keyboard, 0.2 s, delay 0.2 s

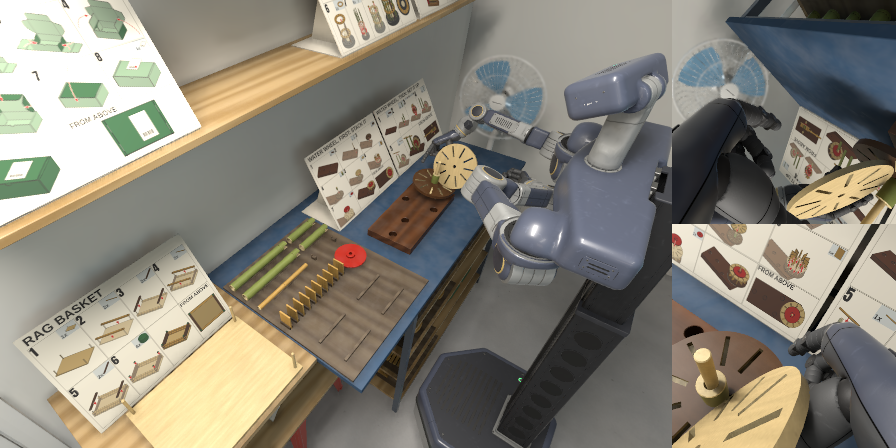R 387 869 1305, -14 92 -36, -92 1 38, 72, tips 15 -12 123, 16 106 124, 6 44 74, -10 40 66, -22 39 60. L 554 835 1134, -75 9 65, -63 -41 -66, 76, tips 15 12 123, 18 -106 124, 4 -51 103, -10 -38 86, -19 -37 72. Base. Camera 990, -2 67 74, 100 2 0

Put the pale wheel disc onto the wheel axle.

L> z20 middle 2 -6 -1 ring 1 -3 -1 little 0 -7 -4
